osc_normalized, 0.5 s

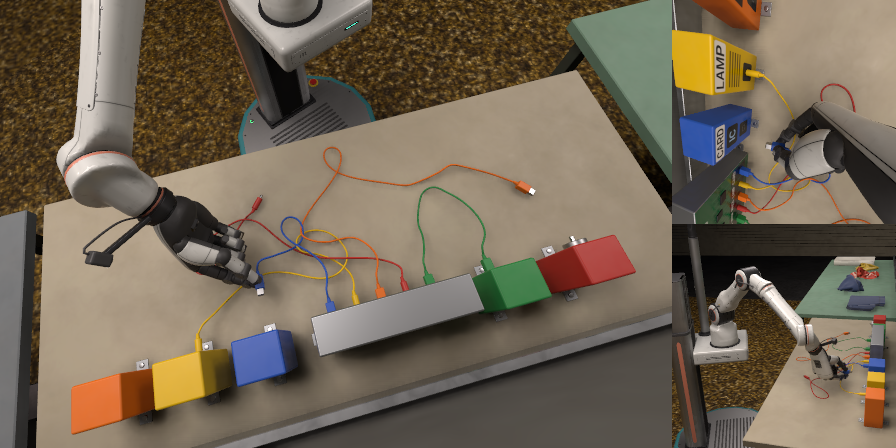R 618 -451 903, 76 55 -35, -16 -37 -92, 0, tips 34 74 169, 32 102 183, 9 62 105, -14 57 94, -30 56 85. Base. Camera 815 -380 1510, -29 16 -94, 60 80 -4

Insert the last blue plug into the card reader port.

[0.249, -0.158, -0.125, 0.088, 0.169, -0.036, 1.00, 0.000, 0.000, 0.000, 0.000, 0.000, 0.000, 0.000, 0.000, 0.000, 0.000, 0.000, 0.000, 0.000, 0.000, 0.000, 0.000, 0.000, 0.000]
